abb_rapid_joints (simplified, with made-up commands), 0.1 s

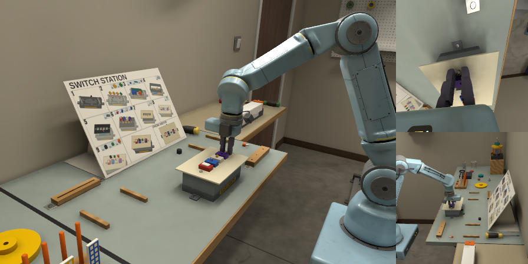R joints 0 19 25 109 -27 64 -79, 476 153 82, 1 0 -100, -100 -2 -1, 13. Torso joints 404. Camera 125 903 437, 49 -80 -34, -84 -54 5
MoveAbsJ [-0.3,18.6,25.0,108.6,-27.0,63.9,-78.6], v10, fine, tool0;
g_MoveTo 12.8;
Set_torso [404.4];

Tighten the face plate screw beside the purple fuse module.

MoveAbsJ [-0.1,18.6,25.0,108.6,-27.0,63.9,-78.7], v10, fine, tool0;
